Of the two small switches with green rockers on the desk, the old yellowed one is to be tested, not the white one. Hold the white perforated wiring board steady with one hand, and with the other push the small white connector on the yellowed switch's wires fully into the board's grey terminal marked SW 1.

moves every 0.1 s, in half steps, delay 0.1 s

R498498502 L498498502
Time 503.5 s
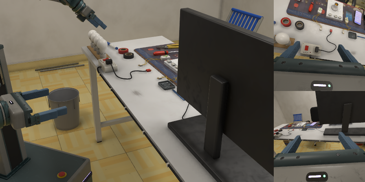C526 R446596440580507559559505419110e325574453 L456598636566573518543484411110e357554690

R498504502 L498504500
R498516502e500518500 L498518500e500518498
R498534500e500536500 L500534500e500536500
R500544500e500548498 L500544502e504548504
R500542500e500546498 L500542502e504546504
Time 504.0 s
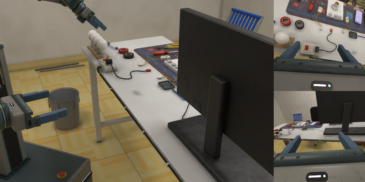C526 R446600440580507559559505419110e325578453 L456602636566573518543484411110e356559690

R500526500e500532498 L500528502e502532502
hold
L498504500
R498500502
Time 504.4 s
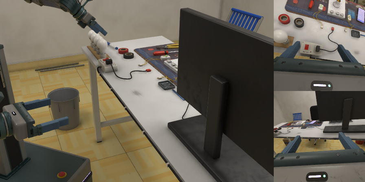C526 R446604440580507559559505419110e325582453 L456606636566573518543484411110e357563690

hold
hold
hold
L510500503500500500494
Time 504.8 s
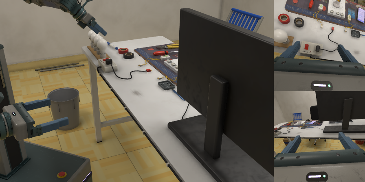C526 R446604440580507559559505419110e325582453 L456607636566573518543484411110e357563690

L527502505500500500488
L557508507
L586514508502498500482
L614518511
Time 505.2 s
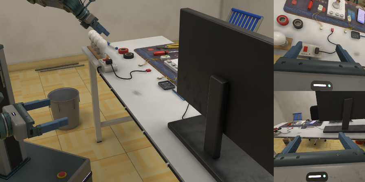C526 R446604440580507559559505419110e325582453 L463608637566573519543484411092e365565692

L634522513504494502495
L645522513506492501500
R498498500 L648522513506490503494
L648522513508488503500
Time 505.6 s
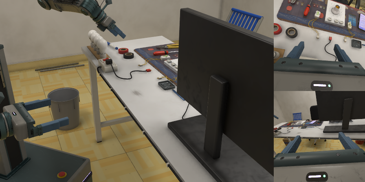C526 R446604440580507559559505419110e325582453 L485612639564573523546487412081e384574687

L648524513509486505494
L648526513509482505500
L646528513507478507494
L646528513505474509500
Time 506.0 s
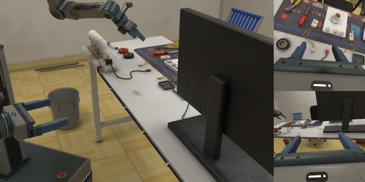C526 R446604440580507559559505419110e325582453 L509616641559574532554493416069e402585673

L644528511503470512494
L642530512498466514500
L642532512494464517494
L641536514486462520500
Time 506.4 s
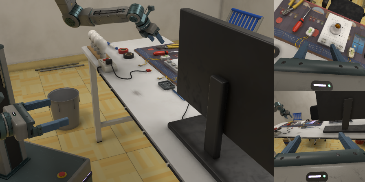C526 R446604440580507559559505419110e325582453 L533622643547578542568498427057e425589656

L638538512480460522500
L632542513473462525500
L624544512467464526500
L606544512467470524500
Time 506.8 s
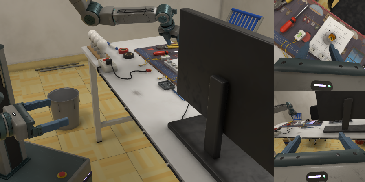C526 R446605440580507559559505419110e325582453 L555629645527588539582500443057e451580642

L584542510470478520500
L557536507477486513500
L533528506485492506500
L515518504
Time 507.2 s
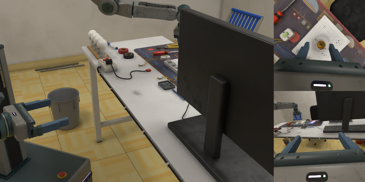C526 R446605440580507559559505419110e325582453 L567635646515595528588500452057e469565634

hold
hold
hold
hold
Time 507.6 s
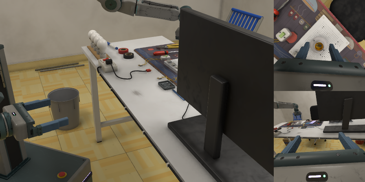C526 R446604440580507559559505419110e325582453 L568637647515595527588500453057e471564634

hold
hold
L496496500
L496494500
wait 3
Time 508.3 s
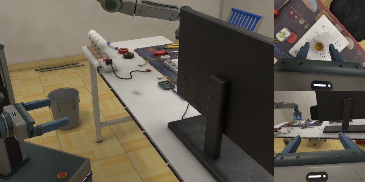C526 R446604440580507559559505419110e325582453 L568636647515595527588500453057e471564634

L496506500
L496518500
L496530498
L498536498
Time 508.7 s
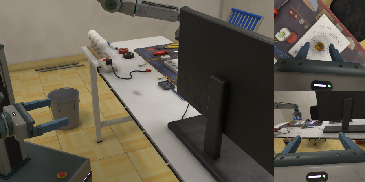C526 R446604440580507559559505419110e325582453 L567639647515595527588500453057e471564633

L498532498
L498522498500500500460
L498512500500500500460
L498504500500500500460
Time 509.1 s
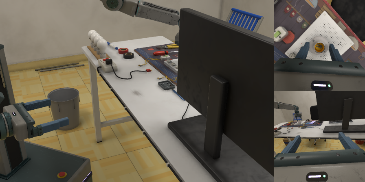C526 R446605440580507559559505419110e325582453 L567644646515595527588500453057e473561631

L498498502
L496496500500500500460
L496496500500500500490
L496494500500500500490
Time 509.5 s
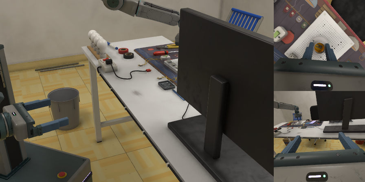C526 R446604440580507559559505419110e325582453 L567644646515595527588500453033e474561630

L496486502500500500490
L494474503500498500500
L485456506500486500500
L469446508500472500500
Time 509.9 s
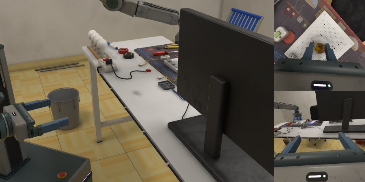C526 R446605440580507559559505419110e325582453 L567641647514595527589500454033e472563632

L445452508498452500500
L424464507498436500500
L410478502496426500500
L403486497496422500500
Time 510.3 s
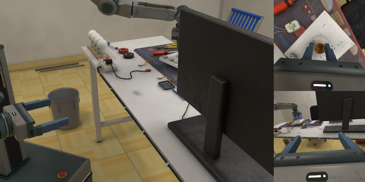C526 R446604440580507559559505419110e325582453 L557635648506595529598499483033e464570638

L400490489496420500500
L397492482496418500500
L396494472496418500500
L397494464496418500500
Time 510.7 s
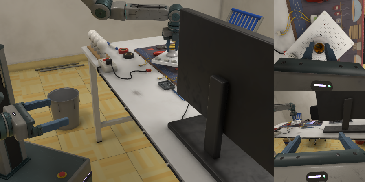C526 R446604440580507559559505419110e325582453 L542634645494596527596499526033e455576643

L400494453496418500500
L401494445496418500500
L404496437496418500500
L409496428498418500500
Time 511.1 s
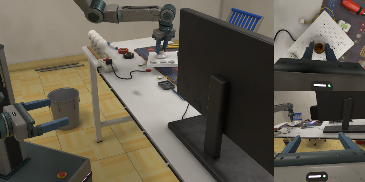C526 R446604440580507559559505419110e325582453 L526634637484597520576499565033e447581647

L414496421498418500500
L420496415498418500500
L427496408498418500500
L432496403498416500500
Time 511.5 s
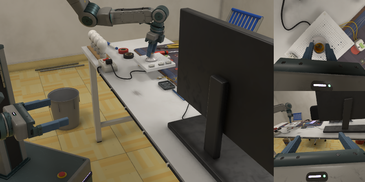C526 R446604440580507559559505419110e325582453 L512633623477597509535500594033e440586646

L440496398498416500500
L448496395498418500500
L455496392498418500500
L463498390498420500500
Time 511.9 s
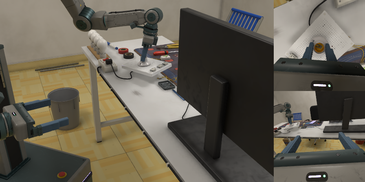C526 R446604440580507559559505419110e325582453 L505633608475597499495500600033e434590640

L471498391500418500500
L477498390498418502500
L485498391498418502500
L492500392496420502500
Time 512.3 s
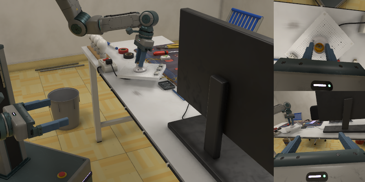C526 R446605440580507559559505419110e325582453 L501634591478597488452500588033e430594631

L496500394496420502500
L498502396496420502500
L496508396494422505500
L494514400493428505500
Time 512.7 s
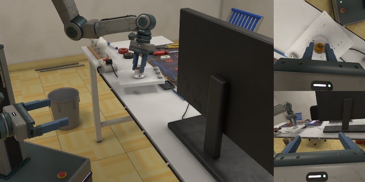C526 R446605440580507559559505419110e325582453 L500635574484596478419500559033e427595620

L491528425492448503500
L491538453496470500500
L492542481498486500500
L495538494
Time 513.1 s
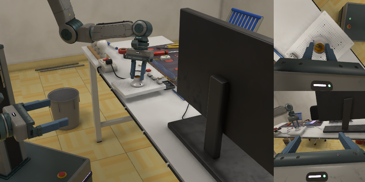C526 R446605440580507559559505419110e325582453 L499640563488595472408500539033e423597614

L498528500
L500518500
hold
L498502502
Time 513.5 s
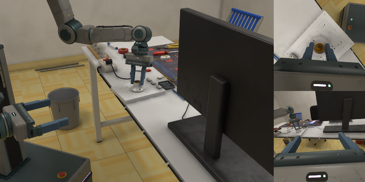C526 R446605440580507559559505419110e325582453 L499645563488595472408500538033e422597614

hold
L498498502
hold
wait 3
L500498502
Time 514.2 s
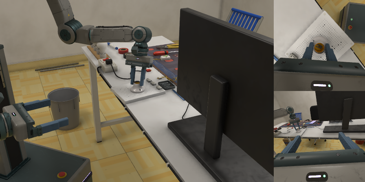C526 R446605440580507559559505419110e325582453 L499645563488595472408500538033e422597614

hold
hold
L500500502500500500523
hold
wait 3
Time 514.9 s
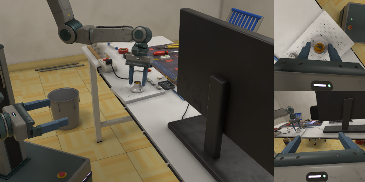C526 R446605440580507559559505419110e325582453 L499645563488595472408500538056e422597614

hold
R501500506 L498484504
R505504511 L501460506500502498500
R515514524498498498500 L505444511498520496500
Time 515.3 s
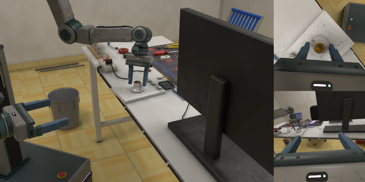C526 R446605440580507559559505419110e325583453 L499643563488595472408500539056e423597614

R527526539 L510444517495550491500
R541536556496496496500 L515456522492576485500
R550544571496496496500 L517472526490592483500
R558546582496494496487 L519484528488598481500
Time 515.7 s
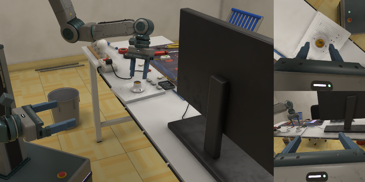C526 R452610447580506560560502420110e331588459 L501636566485595473426507566056e427595615

R558548588496492496500 L519490528486602482500
R561544590496492498472 L520492530484602482500
R559542592496490498500 L518494530484602484500
R559540594496490498472 L520496530482600484500
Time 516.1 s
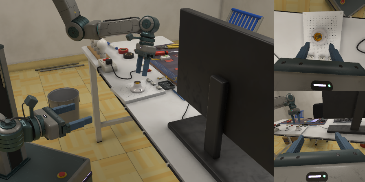C526 R461618461577507563564500423082e342594470 L505635570480595475473519594056e432593618

R559538596496490498500 L522496532480600484500
R558534598496490500480 L522498532478600482500
R556532600496488500500 L522498532476600483500
R554528602494488501481 L522500534474600483494
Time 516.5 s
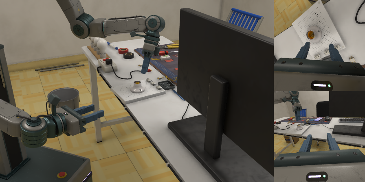C526 R471624476573507568568498427043e353597481 L508635575475594476528530591056e437591620

R552528603494486501500 L522500534472598485500
R550526605494486501486 L522500534472598485488
R548524605496486502500 L522500536470598483500
R545524608494484503490 L524500537468598484486
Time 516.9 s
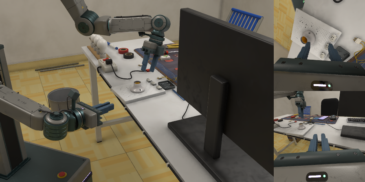C526 R479629493568509573573496432010e363598491 L512635581470593477572538558044e443588622

R541522608494484503500 L524502537466596484500
R537524610494482503500 L527504539464596484496
R533524611494482505500 L529506541462596482500
R529524611494480505500 L531508543462594482500
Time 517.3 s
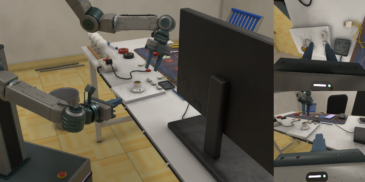C526 R486633510561513578579496439000e373597500 L517636587465591476593537505034e448585625

R523528612493478507500 L532510547459594481500
R515530611493476507500 L534514548458592481500
R507534610491476509500 L536520554455592479500
R500536601491476509500 L539528556458588481500
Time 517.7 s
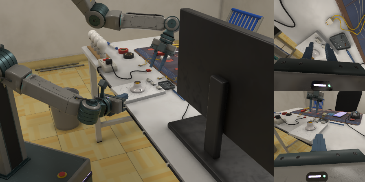C526 R490638528550518585586497449000e382595508 L522639594461589474584522451034e455580627

R492536587493478509500 L536538554459580481500
R487532566493482509500 L531542545468564484500
R487524544495486507500 L520540532477544489500
R489516525 L510530517487526491500
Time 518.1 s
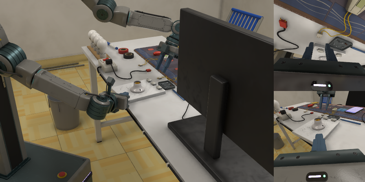C526 R489644540540523589591499459000e387593512 L528646602458586472561503421034e464573627

hold
hold
hold
hold
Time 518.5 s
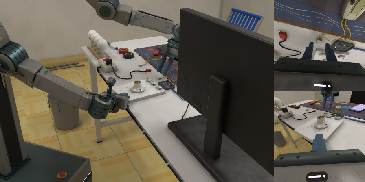C526 R488645542538524589592500461000e387592513 L529648603459587472556500417034e465571626

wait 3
R496496498
R496494498 L496494496
hold
hold
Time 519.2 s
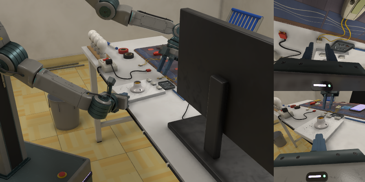C526 R488645542538524589592500461000e387592513 L529648603459587472556500417034e465571626

R498496498
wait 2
R498504502 L496502498
R501510506 L494508499500502500500
R501516510 L494516499500504500500
R503516510 L494522499500506500500
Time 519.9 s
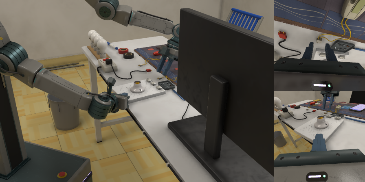C526 R488646542538524589592500461000e388592513 L528649603459587472556500417034e466571625

R503514506 L494522499
R500512502 L494518499
R498508500 L496512498
R496506500 L496508500500500500466
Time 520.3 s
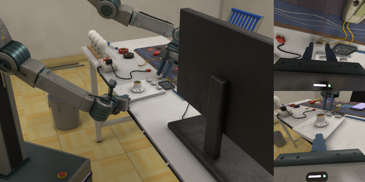C526 R489649543538524589592500461000e390591512 L528653603458586473554500416034e468569623

hold
hold
hold
R496506498498500502500
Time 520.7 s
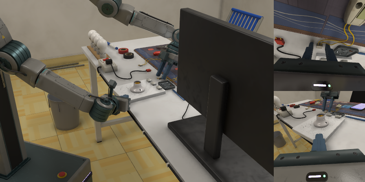C526 R489649544539523589592499461000e391591512 L528654603458586473554500416018e469568623

hold
hold
L498484498502500498500
L496472496504500496500
L493464495510502485500
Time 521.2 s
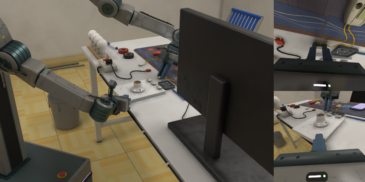C526 R489649544538523589592500460000e391591512 L528653603458587473554500416017e467570624

L491460493517502474500
L489462489522502465500
L486466485525502459500
L484470484527504455500
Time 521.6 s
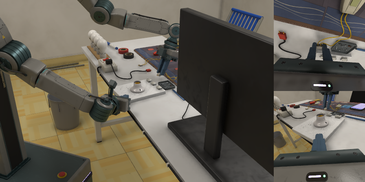C526 R489649544539523589592500460000e391591512 L527648602471594482553500415017e453581628

L484474482529504452500
L484478482528504450500
L484482482530502450500
L484484482530502450500
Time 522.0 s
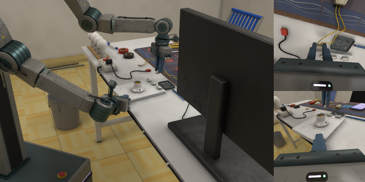C526 R489649544539523589592500460000e391591512 L525644599496600497551500414017e439590628

L484486482531502452500
L484488482528502450500
L482488480528504450500
L482488480528504450500
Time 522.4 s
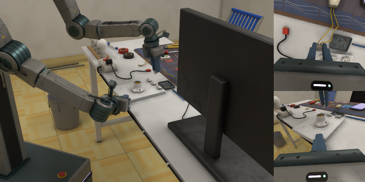C526 R489649544538523589592500460000e391591512 L522642596523597513550500414017e424596622

L480490480528504450500
L479490478528502450500
L477494476528502450500
L477494474528502448500
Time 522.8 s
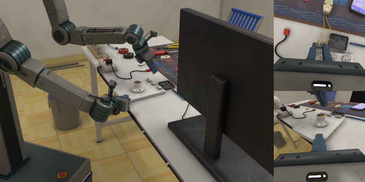C526 R489649544539523589592500460000e391591512 L519641593548584526549500413017e408600613

L475496473528504448500
L475498473527504453500
L475502473523504457500
L479504476518504466500
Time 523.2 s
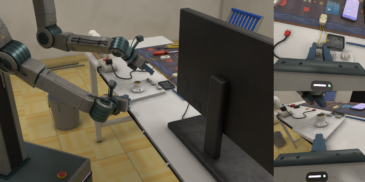C526 R489649544539523589592500460000e391591512 L515641589568563537548500412017e394600605

L484506482513502474500
L491504489508502485500
L495502494
hold
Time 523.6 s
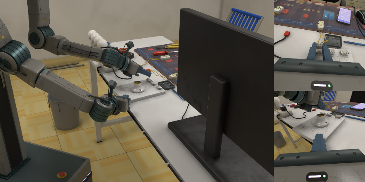C526 R489649544539523589592500460000e391591512 L513642586576551540546500411017e390600602

hold
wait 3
L500500502
L502500502
hold
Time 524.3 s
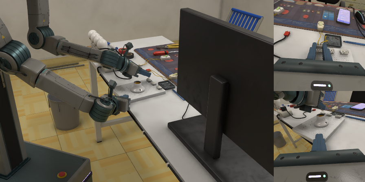C526 R489649544538523589592500460000e391591512 L513642587577550540546500411017e390600602

hold
hold
L500502500
L500504500
L500508500
